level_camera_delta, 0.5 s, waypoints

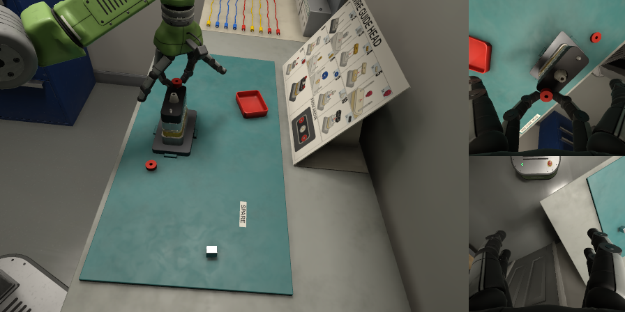R -164 388 -5, 0 100 0, 50 0 87, 126, tips 18 -74 147, 18 74 147, -18 74 147, -18 -74 147. L -76 437 563, -1 100 0, -81 0 -58, 126, tips 18 99 131, 18 -103 129, -18 -18 149, -18 17 149. Base. Camera 580, 8 77 64, 99 -11 0

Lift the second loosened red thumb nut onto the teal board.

R500501500500500500500 L504497504500463500500i500498498m500512497r500488497 B500500500
